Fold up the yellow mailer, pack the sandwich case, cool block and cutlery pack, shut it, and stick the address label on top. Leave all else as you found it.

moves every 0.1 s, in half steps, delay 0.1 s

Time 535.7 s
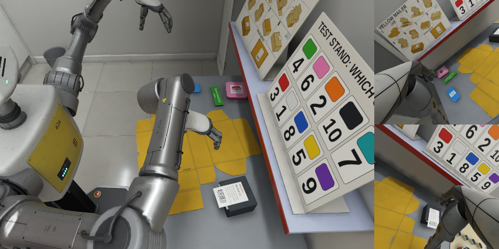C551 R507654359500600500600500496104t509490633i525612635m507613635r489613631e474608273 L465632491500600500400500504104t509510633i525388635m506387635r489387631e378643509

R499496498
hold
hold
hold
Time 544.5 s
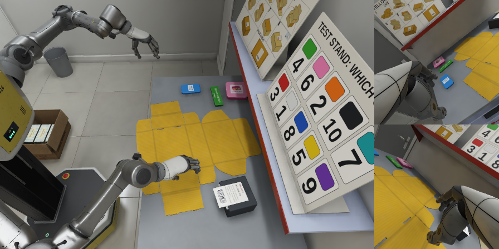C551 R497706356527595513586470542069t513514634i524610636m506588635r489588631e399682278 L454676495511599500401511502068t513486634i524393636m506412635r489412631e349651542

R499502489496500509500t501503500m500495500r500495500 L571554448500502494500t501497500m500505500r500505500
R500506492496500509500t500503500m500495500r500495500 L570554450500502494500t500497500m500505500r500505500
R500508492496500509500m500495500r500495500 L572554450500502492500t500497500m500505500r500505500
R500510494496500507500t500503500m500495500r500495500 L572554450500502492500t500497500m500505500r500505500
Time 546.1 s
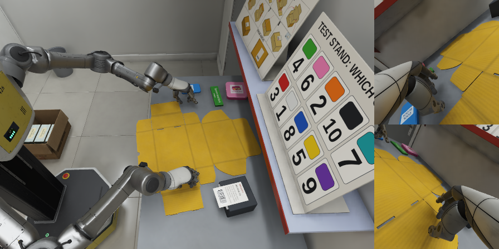C551 R497721353518598509588479543046t514525634i524610635m506563635r489564631e398685280 L497722467520598498402521507043t515474634i524392636m506437635r489436631e383689509

Rt500503501 Lt500497500
Rt500503500 Lt500497500
R498496501t501504500 L498498501t500497500
Rt501505500 L496496501t501497500
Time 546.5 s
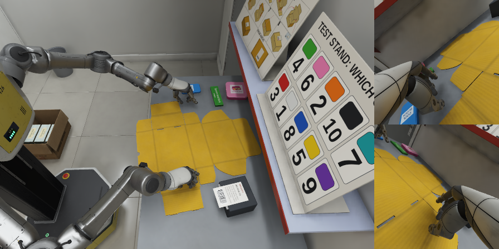C551 R497721353519598509588479543041t515529634i524610635m506561635r489561631e398685280 L497722467521598498402521507038t515471634i524392636m506439635r489439631e383689509

Lt501497500
Rt501503500 Lt500497500
Rt501504500 Lt500497500
hold
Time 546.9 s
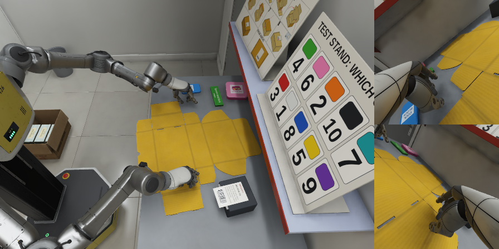C551 R497721353519598509588479543036t516533634i524610635m506561635r489561631e398685280 L497722467521598498402521507035t516467634i524392636m506439635r489439631e383689510

Rt501503500 Lt500497500
Rt501503500
Rt501503500 Lt500497500
Rt501503500
Rt500501500i501500500m500499500r500515500 Lt500498500
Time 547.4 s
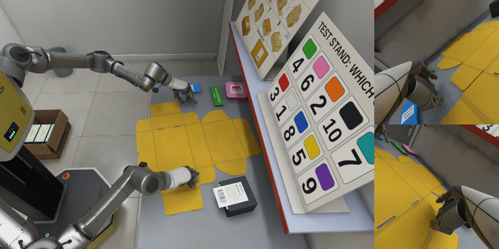C551 R497721353519598509588479543031t517538634i524610635m506561635r489561631e398685280 L497722467521598498402521507031t516463634i524392636m506439635r489439631e383689510

Rt501510496i500494501m500496498r500520500 Lt500498500
Rt500499500i500502499m501500500r500510500 Lt500498500
Rt500499501i500501499m500501500r500495500 Lt500499500r500497500
Ri501504498m500502501r500495500 Lt500495498i501500500m500503499r500480500
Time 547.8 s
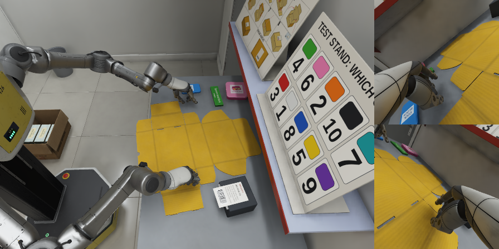C551 R497721353519598509588479543023t517542633i524605637m507559635r489576631e398685280 L497722467521598498402521507029t517461634i524392636m506439635r489439631e383689510

Rr500495500 Lt501484494i500507502m500506498
Rr500495500 Lt500500501i501498499m501500500r500505500
Ri500504498 Li500497498m500498501r500505500
Ri500505498r500494500 Li500495498m500497501
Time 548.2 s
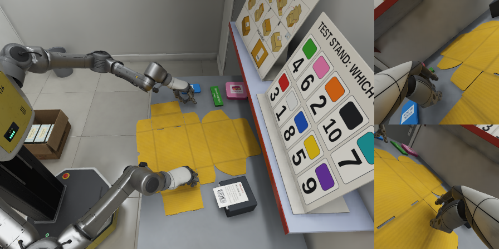C551 R497721353519598509588479543026t517540635i525603637m506560635r489568632e398685280 L497722467521598498402521507019t518454633i525397637m507442635r489429632e383689510

Rt501513495i500501500m500496498r500514500 Li500496498r500501499
Rt500501500i500508498m501500500r499500500 Lr500506500
Ri500504498m500501501r500494499 Li501495498r500505500
Rm500502501r500494499 Lt501489496i500497499m500503498r500487500
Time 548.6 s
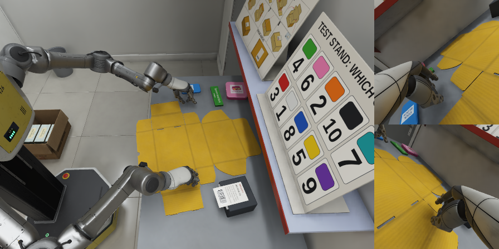C551 R497721353519598509588479543022t518545633i525607636m507559635r488571632e398685280 L497722467521598498402521507025t517460635i524397637m506440635r489433631e383689510

Ri500498499r500496500 Lt503476490i500506501m500507497
Rt500499500i500497500r500496500 Lt500502501i500494498m500499501r500506500
Ri500495500 Lt498510503i501492497r500505500
Ri500495500 Li501490497m500497501
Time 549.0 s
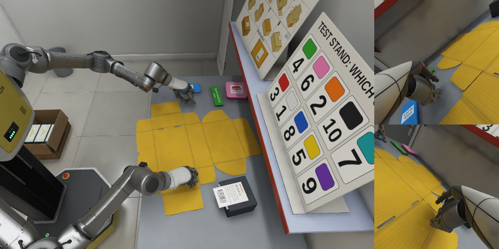C551 R497721353519598509588479543025t517541634i525605636m507560635r489562631e398685280 L497722467521598498402521507012t519450632i524400638m506442635r489429632e383689510

Ri500496500 Lr500501499
Ri500496500 Li500495498r500506500
Ri500496500 Li500495498r500505500
Ri500496500 Lt501491497i500497500m500503499r500487500
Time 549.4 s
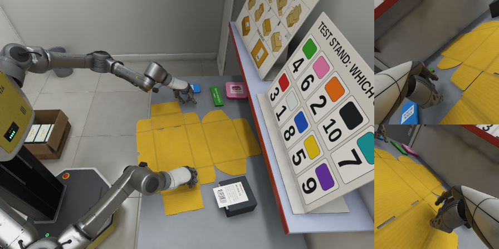C551 R497721353519598509588479543022t517541634i524599636m507560635r489561631e398685280 L497722467521598498402521507024t517459634i524397638m506440635r489433631e383689510

Ri500496500 Lt502477490i500506501m500507497r500485500
Ri500496500 Lt504467483i499516502m499510495
Ri500496500 Lt502475486r500497500
Ri500496500 Lt499495498i500504501m500502499
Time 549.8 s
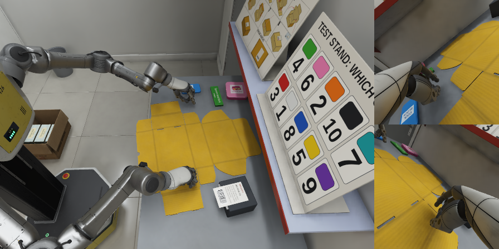C551 R497721353519598509588479543020t517541634i524594636m507560635r489561631e398685280 L497722467521598498402521507000t522433622i524407639m506448631r489419631e383689510

Ri500496500 Lt497500501i500504500m500501500r500501500
Ri500495500 Lt493532515i501480496m501490505
Ri500495500 Lt494529513i501484496r500505500
Ri500495500 Li501488496r500505500
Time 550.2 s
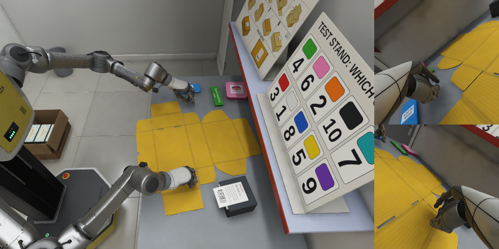C551 R497721353519598509588479543017t517541634i524588636m507560635r489561631e398685280 L497722467521598498402521507005t520444629i524401638m506445633r489420631e383689510

Ri500495500 Lr500505500
Ri500495500 Li500504499r500505500
Ri500495500 Li500506500r500505500
Ri500495500 Li500507500r500505500
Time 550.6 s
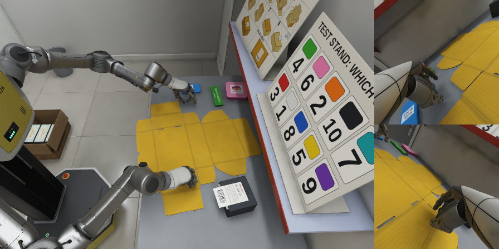C551 R497721353519598509588479543014t517541634i524582636m507560635r489561631e398685280 L497722467521598498402521507024t517459635i525398635m507440635r489427632e383689510

Ri500495500 Li500507501r500505500
Ri501495500 Li500507500r500505500
R498502500i501495500 L498502500i500506500r500506500
R498506500i500494500 L498506500i500505500r500506500
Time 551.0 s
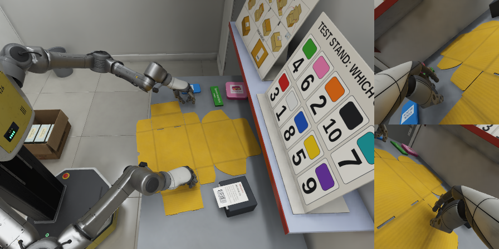C551 R497721353519598509588479543010t517541634i525575636m507560635r489561631e398685280 L497722467521598498402521507019t517460635i525408635m507440635r489434632e383689510

R498510500i500494500 L498508500i500505500r500505500
R498510500i500494500 L498508500i500505500
R498510500i500494500 L499510498i500505500
R498510500i500494500 L499510498i500505500
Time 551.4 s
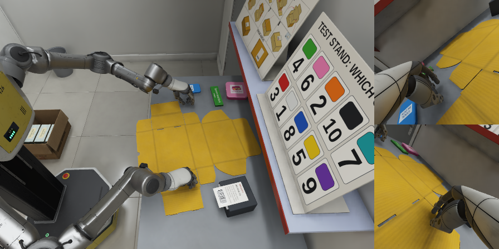C551 R497724353519598509588479543006t517541634i525567636m507560635r489561631e398686280 L497725467520598498402521507016t517459635i525414635m507440635r489439632e382691509

R498510500i500494500 L498508500i500505500
R498508500t501507498i499495498m500498499 L498508500i500505500
R498508500t500499500i500497500m500501500 L499510498i500505500e503500495
R498510500i500499500m500501500 L499510498i500505500
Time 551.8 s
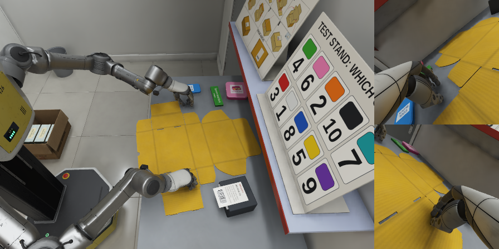C551 R497726353518598509588479543000t518544633i524560635m507559635r489561631e397687281 L497727467521598498402521507013t517459635i525420635m507440635r489439632e382691508

R498496500t499496501 L498498500i500505500
Li500505500
Li500505500
Li500505500
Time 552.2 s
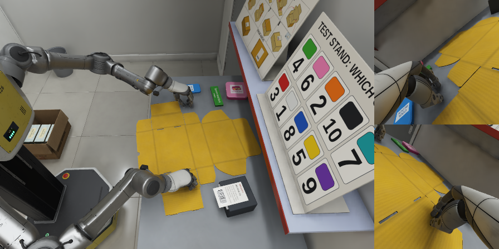C551 R497726353519598509588479543003t517541634i525560635m507561635r489561631e397687281 L497727467521598499402521507010t517459634i525426635m507440635r489439632e382691509

Li500505500
Li500505500
Li500505500
R500502500 L492500500i500505500
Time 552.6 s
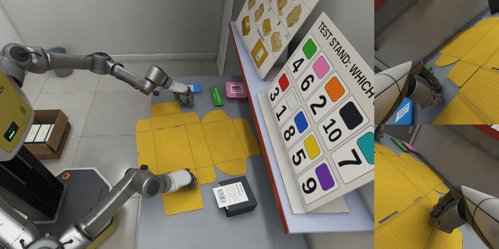C551 R497726353519598509588479543004t517541634i525560635m507561635r489561631e397687281 L497727467521598499402521507006t517459634i525432635m507440635r489439632e382691509

R500506498 L484500498i500505500
R499508498 L480500497t500499500
R497508497 L481500495t500501500i500503500
R479506495500504500500 L478502488500504500500i500502500
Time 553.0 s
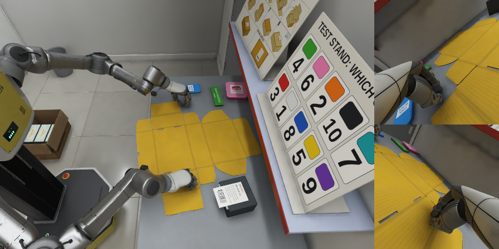C551 R497726353519598509588479543003t517542634i525560635m507561635r489561631e397687281 L494727467521598498402521507003t517458634i525438635m507440635r489439632e381692510

R457506489500506500500 L476500481500510500500
R442504485500508500500 L473500477502514500500t499503501
R440504485500510500500t499494502 L469498476500514500500t499504501
R440504483500510500500t499494502 L471500476500514500500t499504501
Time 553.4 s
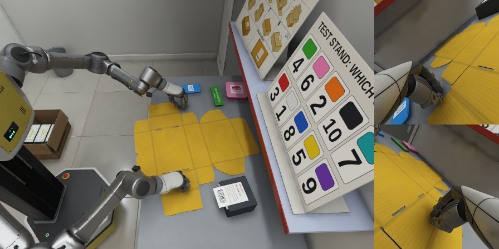C551 R489727351520598508590479539000t518544633i525560635m507561635r489561631e392690277 L489727463521598498403521514001t517457634i525439636m507440635r489439632e378692512

R442504485500508500500t499493502 L473500477500514500500t499504501
R442504485500508502500 L476500481500510500500
R442504485500508502500t498492502 L478500488t499505501
R442506485500510502500 L481500495500502502500
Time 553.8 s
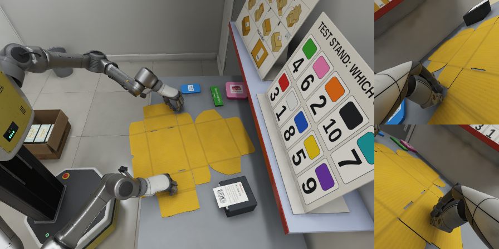C551 R477726347520598507592478533001t517543634i525560635m507561635r489561631e384695272 L484727459521598496405521522002t517458634i525439636m507440635r489439632e375692514

R444506486500510502500t498492502 L482500498
R462506488e481504487
Rt498491502 L496500499t499504502
Lt499505502
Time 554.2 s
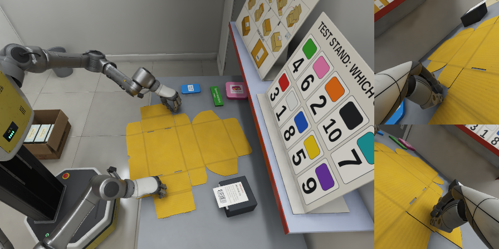C551 R468726345521598506594478528001t517543634i525560635m507561635r489561631e377697268 L481727458520598496405521523003t517459634i525439636m507440635r489439632e373692515

Rt498490502
R498504500
R500490498t498490502
R507476498
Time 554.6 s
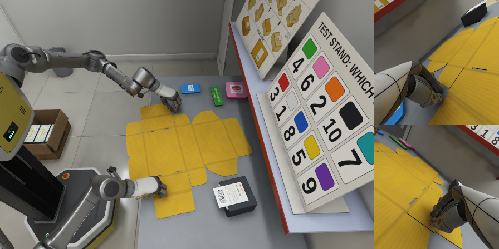C551 R468726345520598506594479528004t517541634i525560635m507561635r489561631e377697268 L481727458520598496405521523003t517459635i525439636m507440635r489439632e374692515

R537474493500494498500t500498500
R571482489501488496500t501505499 Lt499505500
R590492486501488496500t501507499
R595494485501488494500
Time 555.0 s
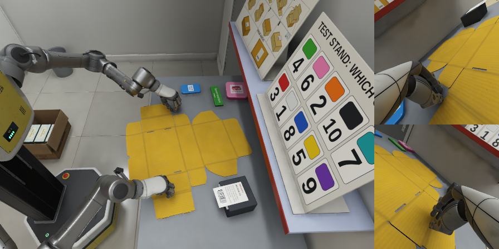C551 R479722344521598508592478533008t516536635i525560635m507561635r489561631e382692268 L481727458520598496405520523004t517460634i525439636m507440635r489439632e374692515

R594494487501486494500 Lt499504501
R594494487503486495500
R594494487503488495500 Lt499503501
R590496486502488492500e553460534
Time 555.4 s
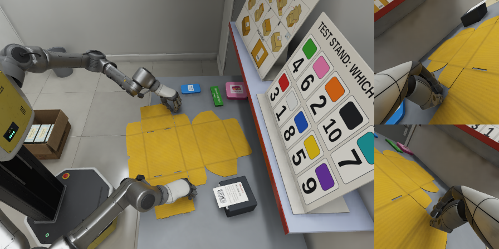C551 R499722341522597511587475542004t517540635i525560635m507561635r489561631e392685273 L481727458520598496405520523004t517460634i525439636m507440635r489439632e373692515

R558504490501492494500
R522514495
R502522499
R500524500
